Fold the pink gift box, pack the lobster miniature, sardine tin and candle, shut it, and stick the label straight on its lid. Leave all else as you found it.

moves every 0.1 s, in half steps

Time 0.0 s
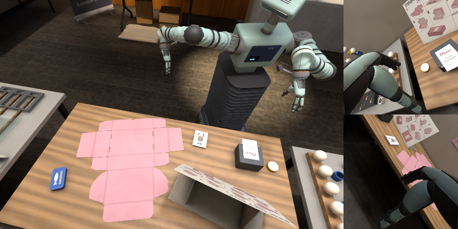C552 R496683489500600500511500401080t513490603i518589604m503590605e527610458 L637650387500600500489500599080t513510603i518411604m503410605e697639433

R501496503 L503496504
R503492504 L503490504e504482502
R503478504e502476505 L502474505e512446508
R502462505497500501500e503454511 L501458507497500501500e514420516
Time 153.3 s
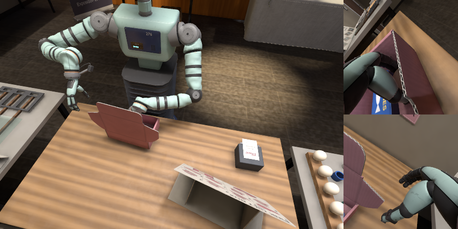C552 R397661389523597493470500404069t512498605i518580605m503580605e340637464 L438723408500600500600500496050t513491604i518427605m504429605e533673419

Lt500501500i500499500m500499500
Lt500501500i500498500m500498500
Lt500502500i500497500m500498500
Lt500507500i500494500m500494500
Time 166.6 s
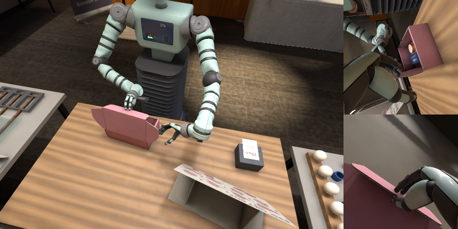C552 R449679393497520402494402480015t513530603i517553605m501563607e393670481 L493684358431564467542500409046t513490605i518431605m503432605e551647418

R495532488t500478501i500518499m501506497
R498498499508500497500t500480501i500515500m502506497 Lm500500499
R501474507513500496500t499489501i501507500m502505498 Lm500499500
R501466512516500495500i500501501m503502499e479484498
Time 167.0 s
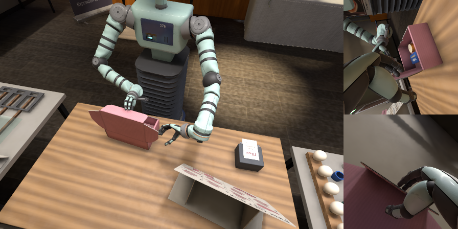C552 R449678393498525403492403475046t513510604i518569605m503570603e392671482 L493685357431564468542500409046t513490605i518431605m503432605e551647418

R500468518513500496500t500500501m502500500e479486501
R500472527510502498500i500498501m501499501e483494507 L500496504
R499476533505502498500i500498500m500498501
R498480539i500497500m499497501
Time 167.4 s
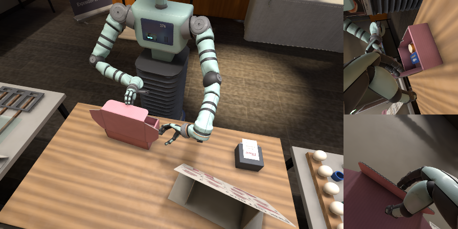C552 R449673399498532405490406469046t513511605i518568606m505570604e388669483 L493685357431564468542500409046t513490605i518431605m503431605e551647419

R496484534m499498501
R498490517i500499500m499498501
R499496506i500501500
hold
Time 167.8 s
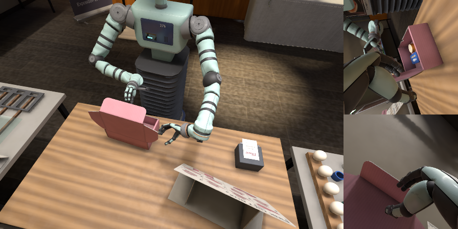C552 R449672402498531405490405469044t513511605i518567606m503568605e387670486 L493685357431564468542500409046t513490605i518431605m503431605e551647419

hold
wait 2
R502496501
hold
hold
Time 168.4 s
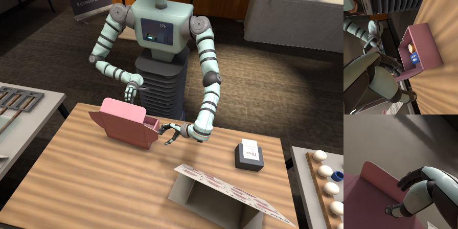C552 R449672402497531405490405469044t513511605i518568606m503568605e387670486 L493685357431564468542500409046t513490605i518431605m503431605e551647419

hold
R483494511516514513500
R465488520532530525500e492498507
R455488526543528531500
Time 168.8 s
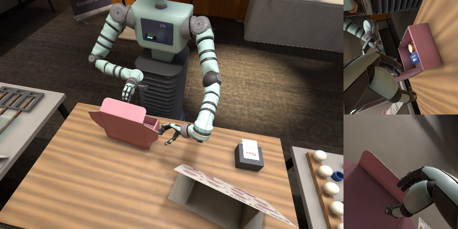C552 R443671405481545413496411455044t513511605i518568606m503568605e386670487 L493685357431564468542500409046t513490605i518431605m503431605e551647419

R450492526547520531500
R449496525551512528500
R447496524553508527500e471476503
R448496523554502526500e467468499
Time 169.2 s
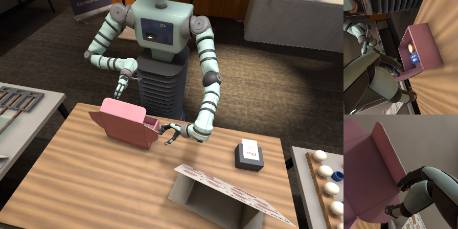C552 R431671411462568438508435424044t513511605i518568606m503568605e380666489 L493685357431564468542500409046t513490605i518431605m503431605e551647419

R451496522552496522500e465464498
R451496520550490521500e461456498
R454498519551486519500e459446497
R453498516552480518500e457436496
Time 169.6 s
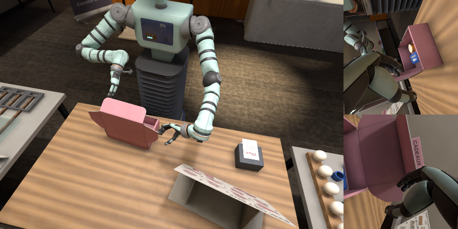C552 R421672416455581463524471407044t513511605i518568606m503568605e372656489 L493685357431564468542500409046t513490605i518431605m503431605e551647419

R452498516552476518500e455428499
R451500513551472515500
R452498511549470510500
R453498507546466506500
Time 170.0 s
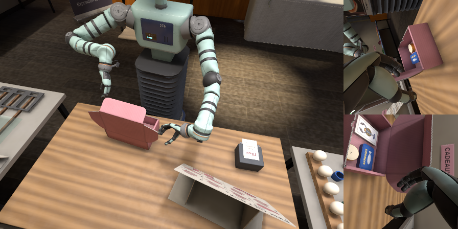C552 R410672419452586484545509411044t513511605i518568606m503568605e362640490 L493685357431564468542500409046t513490605i518431605m503431605e551647419

R455500504541462503500m500501500
R458502499534460500500
R461504493529460497500
R465504489521460495500
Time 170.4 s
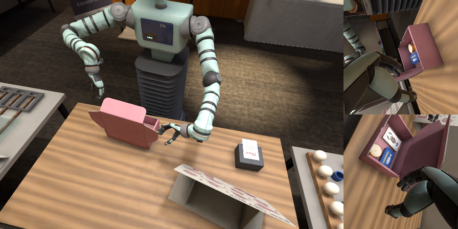C552 R401673418457590492569528433045t513511605i518568606m503569605e359632493 L493685357431564468542500409046t513490605i518431605m503431605e551647419

R466506487515460492500
R467508485512460490500
R471508483509458491500
R473508479504456488500
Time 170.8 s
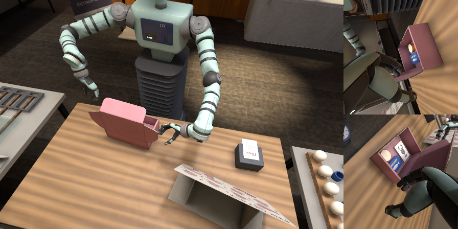C552 R394676414467594487588526461045t513511605i518568606m503569605e359632493 L493685357431564468542500409046t513490605i518431605m503431605e551647419

R474510476498456486500t500499500i500501500
R475514474492456485500
R480514469488456485500
R483512467481456484500
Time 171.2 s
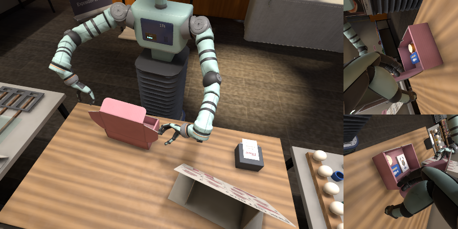C552 R389679406486595473599512491046t513510605i518568606m503569605e362638490 L493685357431564468542500409046t513490605i518431605m503431605e552648419

R487514464477456484500
R490514463471456483500
R494514463466456483500
R500514466462458483500
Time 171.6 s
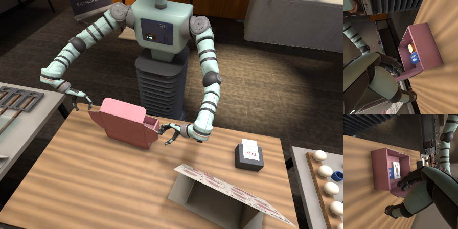C552 R388683397512587452597500523046t513510605i518569606m503569605e368644483 L493685357431564468542500409046t513490605i518431605m503431605e552648419

R506512467457460482500
R512510472455462483500
R515508479456468484500
R513504489472480490500
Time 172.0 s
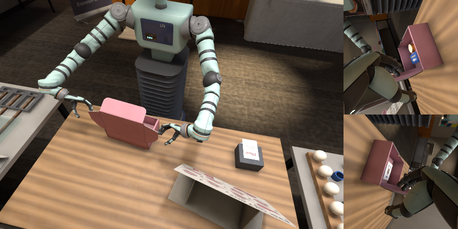C552 R391685391537566434588499548046t513510605i518569606m503569605e376649476 L493685357431564468542500409046t513490605i518431605m503431605e552648419

hold
hold
hold
R515498497t500503500i500497500m500497500 L485498508t500497500i500503500m500503500
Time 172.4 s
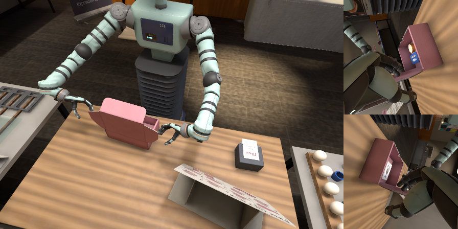C552 R391685390538564433587500549046t513510605i518568606m503569605e377649475 L493685357431564468542500409046t513490605i518431605m503432605e552648419

R531500491t500504500i500498500m500498500 L469500511500502500500i500502500m500501500
R537500490t500513498i500492499m500496499 L464500513t500488498i500508499m500504499
R536498491t500504500i500496500m500496500 L462498512500502500500t500496500i500504500m500505500
R538498492t500503500i500497500m500497500 L462498512500502500500t500498500i500502500m500501500
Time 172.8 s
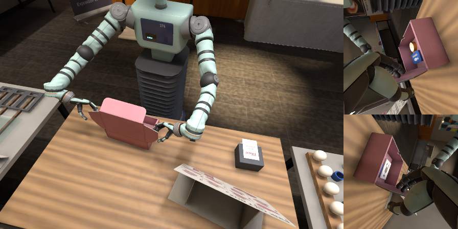C552 R399685387537564433587500549033t513518604i518563605m503564605e379651474 L484685360430565469541500409033t513483604i518437605m503436605e548649419

R535498493t501509498i500493499m500495499 L467498512500502500500t500493499i500506499m500504499
R521498498t500501500i500499500m500499500 L479498510t500499500i500502500m500502500
Rt500498500m500499500 Lt500494499i500504500m500503500
Lt500503501i500498501m500500501
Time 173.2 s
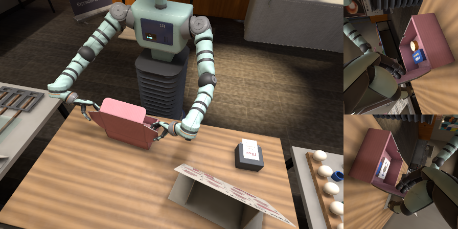C552 R403686386537564433587500549029t513519604i518561605m503562605e381652473 L481686361430565469540500409027t513479604i518440605m503439605e546649419

Rt500500501i500498500m500498500 Lt500500501i500501500m500502500
Rt500502500m500499500 Lt500499500i500502500m500501500
Rt501511498i500492498m500497499 Lt501489498i500508499m500504499
Rt501521494i500487496m500493498 Lt500498500i500501500m500501500
Ri500488497m500493498 Lt499500500i500501500m500502500
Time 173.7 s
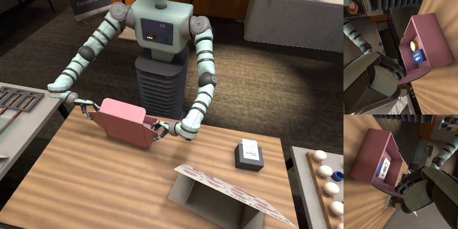C552 R403686386538564433587500549010t514532602i518550603m503558604e381652473 L481686361430565469540500409020t513475604i518444605m503441605e546649419

R505498512498510499500t501510497i500494499m500495499 L504498513497490501500t499501500i500500501m500500501
R510498521496520498500t501506498i500496500m500493499 L506498523496480503500t500493498i500506499m500502499
R510498528496526498500t501508497i499495499m500493499 L508496529497474505500t500498500i500503500m500504500
R511498526496528498500t502510496i499495498m500492498 L508496529497474505500t500498500i500502499m500502500
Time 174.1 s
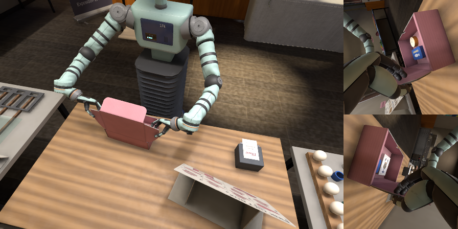C552 R404686390527563427593500535006t513533601i517547603m503557605e377658482 L482686365435563458554499416016t513474604i518447605m503443605e556656424

R512498524495528497500t502513496i500493498m500491498 L501498528497474505500t501492498i500505498m500503499
R516498522495528497500t502514495 L497500528498472504500t502482494i499511496m500505498
R518498518496528498500t503515494i500492497m500491497 L495498527498472504500t503479491i499512495m500506497
R519498519496528500500t503517492i499490496m500490496 L495498527497472505500t502483493i499509496m500507497e531520532
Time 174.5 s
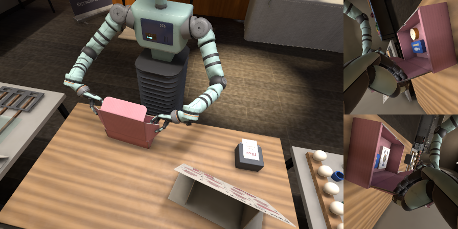C552 R407686394512560421599500515003t513535602i518546603m503554605e375664494 L482686370443560444571500429004t513467601i517454602m503446604e565663433

R524498519496528500500t503518492i499490496 L491498527495472504500t502485494i500509497m500509497e526518529
R528498516494528499500i499490496m501491497 L488498528496472503500e517520529
R528498515494528499500t503519491i499489495 L485498528496472503500t502485494i500510496
R529498513496528500500t503519491i499488495m500494499 L481498528495474504500t502483493i499511496m501506499
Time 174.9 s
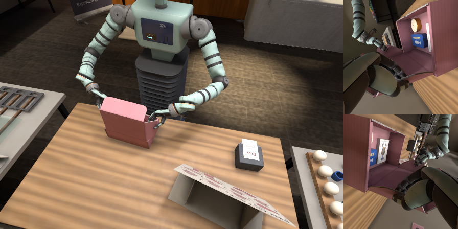C552 R412686397494557418600500494000t513536602i517546603m504549604e376669502 L480686375456557431584500446000t514466602i518456603m503450603e570667439

R532498508494524499500i499487495 L476498526494476504500
R535500502491522500500 L473498522491478504500t501482492i499512494
R537500499487520503500t503519490i500485493m500495498 L470498518491480504500t501482492i500514493m500504499
R536500496487518503500t503519490i501484492 L467500517488482505500i501515493
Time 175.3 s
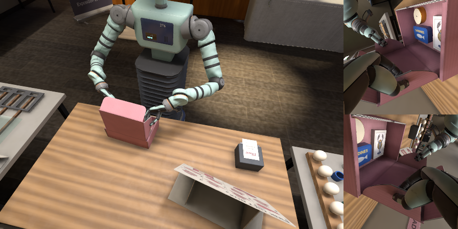C552 R419686397481551416597500477000t513537602i515547604m503547604e383676505 L474686379466551421592500460000t513465602i516455603m504453603e567674445

R536500491487516504500 L466500514487484504500m500504498
R533500488487516504500 L468500510487484504500
R520500492492510503500t501519491i499483492m501499500 L479500505492490503500
hold
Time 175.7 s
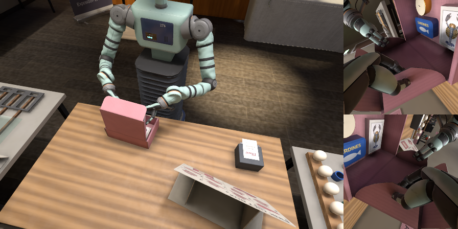C552 R424686395472544415595499468000t516537602i518547605m504546604e394683505 L469686380472544415595501469000t516465602i520455604m504455602e559682452

R504500500499500502500 L497500501t498483492i496516492m500501500
Rt499518491i499481491
hold
hold
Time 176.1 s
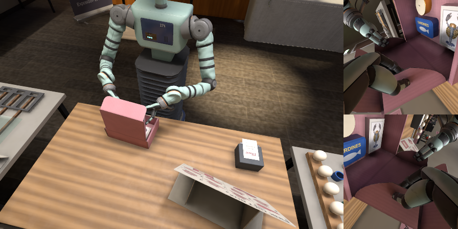C552 R424686394471543415595499468000t515538602i516547605m504547604e395684505 L469686380472544415595501469000t515465602i518455604m504455603e559682452

R502508517494496504500 L503510515490504502500
R501520532487494504500 L508522529482506504500t497483493i498517491m500502499
R502526539483494507500 L510528532479504505500
R502530535480494508500 L509532531479504505500
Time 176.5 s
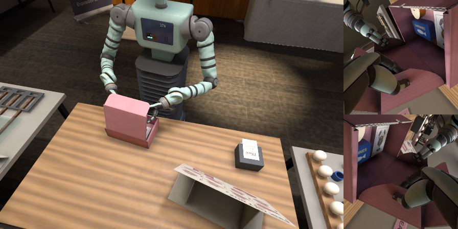C552 R424690401473533410596500471000t514538602i516547605m504547604e393685513 L471690385468532411594501466000t514465603i518454604m504455603e562684458

R503534529476494508500i500480490 L509536527477506506500
R505538525474492507500 L509538522476510508500
R500536522477486506500 L511532517478516509500
R493530519479478505500 L513524509481522506500
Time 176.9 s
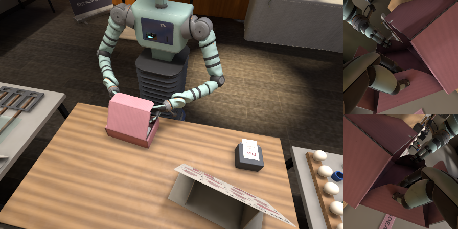C552 R425696406480514403598499479000t515537602i518547605m504547604e387682520 L473696390458513410591501458000t514465603i518454605m504455603e572680458

R484520514487470504500 L520516501487528503500
R474512511494470504500 L526508493493530501500t498484492i498518490m500501500
R476506508498480504500 L521502490
R487502503 L510498494499506497500
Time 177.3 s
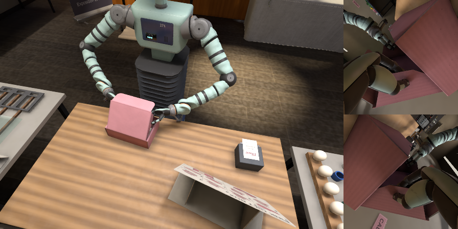C552 R422698408496508400600499496000t513538602i518547605m504548605e368663511 L476698389445508417583501445000t514464602i518455604m504454603e580662440

hold
R497500501502500501500
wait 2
R498502499t501516492i498482490 Lt498485493m500503498
Rt500508497i499491496m500499500
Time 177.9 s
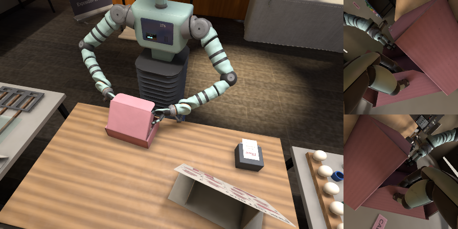C552 R422698408497508400600499497000t513538602i518547605m504548605e367662510 L476698389444509417583500444000t513464602i518455604m504454603e580660440

Rt501500500i501500500m500501500
Rt500499500i501501500
Rt501499500i500502500m500502500 Lt498486494i498519490
Rt501499500m500502500
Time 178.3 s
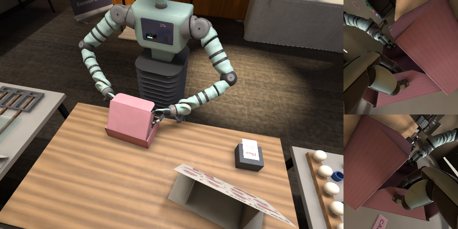C552 R422698408497509400600500496002t513535602i519549605m504550605e367662510 L476697389444509417583500444000t513465602i517455604m504454603e580660439

Rt501500500m500501500
Rt500493500i500506500m500506500
Rt500488501i500507500
Rt500486501 Lt500484493i500518489
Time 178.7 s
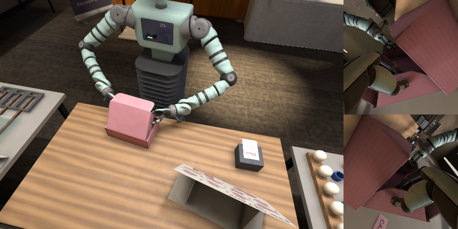C552 R422699407496509400600500496015t513527603i519555605m504555605e367662510 L476697389444509417583500444000t512465603i517456604m504454603e580660439

Rt500491501i499503500
Rt500497501
hold
Rm499501500
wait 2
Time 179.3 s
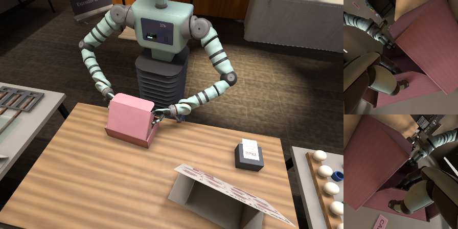C552 R421699407496509400600500496022t513522604i518556605m503557605e367662510 L476697389444509417583500444000t512465603i516456604m504454603e580660439

R505500521t500499500i500501500m500501500
R511504539
R513504549e499508538
R512500551503500499500t500499500i500502500m500501500 L499498502
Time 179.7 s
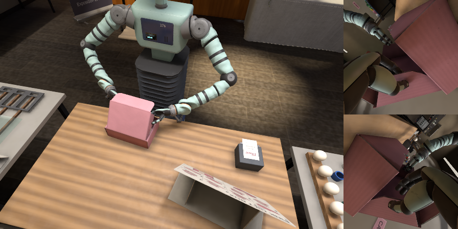C552 R424700415496509401600500496024t513521604i518557605m503558605e367664516 L476697389444509417583500444000t512465603i516456604m504454603e580660439

R510494546514502494500 Lt501485493m500502499
R511490539529502488500t500497500i500503500m500503500
R513482536540502483500
R517476533548504477500t500497500i500502500m500503500
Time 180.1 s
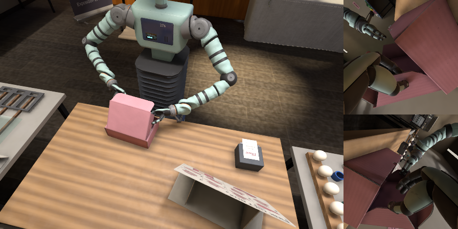C552 R426698424497533406599491493029t513519604i518560605m503560605e367664525 L476697389444509417583500444000t512466602i516456604m503454603e580660439

R520472531550506472500t500497500i500503500m500503500
R521468529549506471500t500497500
R523466525547506470500t500496500i500504500m500504500
R525464522545508469500m500502500
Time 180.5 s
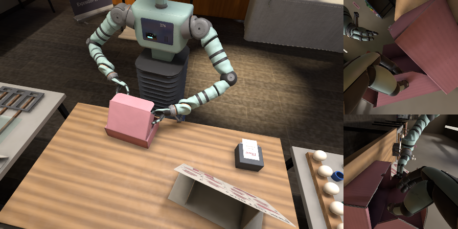C552 R432692430504565424594473481036t513515604i518564605m503564605e371669530 L476697389444509417583500444000t512466602i516456604m503454603e580660439

R528458516542510470500t500495500i500504500m500504500
R528456510541512474500t500497500i500502500m500502500
R528454503538514475500t500495500i500504500m500505500e512512463 Lt502485494i500519489
R527454496536516474500t500498500i500502500m500502500e511510456
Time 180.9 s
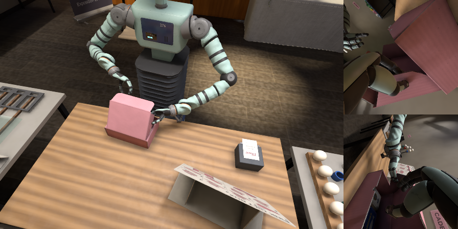C552 R438684432513583445585462463044t512511604i518568605m503568605e373671524 L476697389444509417583500444000t512466602i517456604m503454603e580660439

R525452490536518474500t500495500i500505500m500505500e508504446
R525452486535518475500t500498500i500502500m500502500
R525454477535520475500t500495500i500505500m500505500
R524454472536524478500t500498500i500502500m500502500
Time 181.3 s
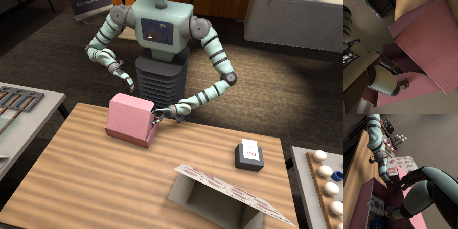C552 R444674429523591467570461440052t512507604i518572605m503572605e374671511 L476697389444509417583500444000t512466603i517456604m503454603e580661439

R525456465536526478500t500494500i500506500m500506500
R526460459537528481500t500498500i500502500m500502500
R525464452537532481500t500494500i500506500m500506500
R523468447538536483500t500498500i500502500m500502500
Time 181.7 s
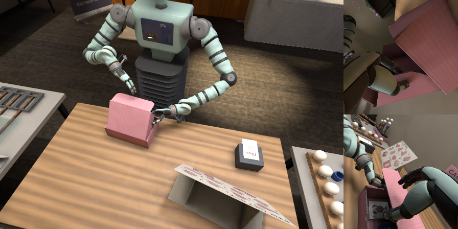C552 R449667419532594487548472417062t512502604i518577605m503577605e377666493 L476697389444509417583500444000t512466603i517456604m503454603e580661439

R523476442537538485500t500494500i500506500m500506500e534472421
R521482437535542489500t500497500i500502500m500502500e539472424
R520494439535546493500t500495500i500504500m500505500e541470429
R518506444532550499500e544472437
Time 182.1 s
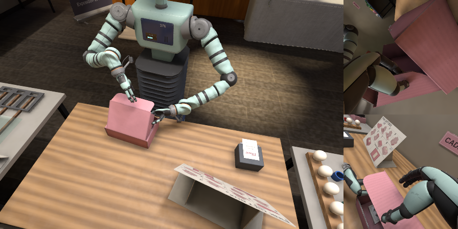C552 R454665406537593502517495402071t512497604i518581605m503581605e385659476 L476697389444509417583500444000t512466603i517456604m503454603e580661440

R515516449528552503500
R513522457525552508500i500501500
R511528470522554514500
R509530482520550515500
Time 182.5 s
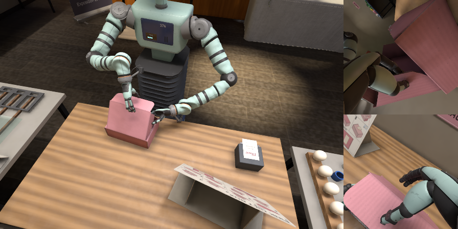C552 R457670397532595506477514404074t512496604i518583605m503583605e395653464 L476697389444509417583500444000t512466603i517456604m503454603e580661440

R505520491511530510500
hold
R496498503500502500500
hold
